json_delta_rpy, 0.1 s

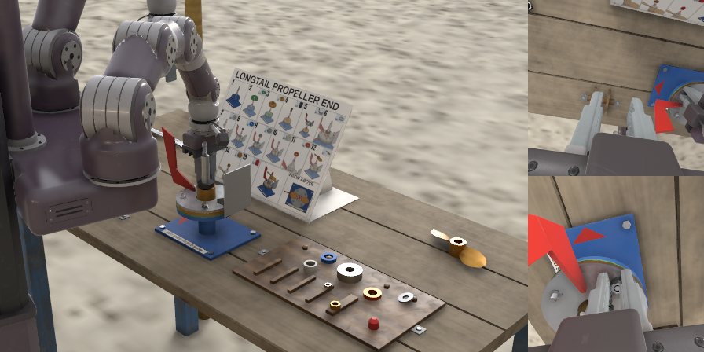R 403 206 108, 0 0 -100, 97 22 0, 14. L 401 414 307, 0 0 -100, 26 -96 0, 30. Base. Camera -368 -1420 945, 45 79 -42, 87 -50 0

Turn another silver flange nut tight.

{"right": {"position": {"x": 1.6, "y": -0.3, "z": 0.0}, "rotation": {"roll": 0.0, "pitch": 0.0, "yaw": -12.6}, "grip": 0.00}}
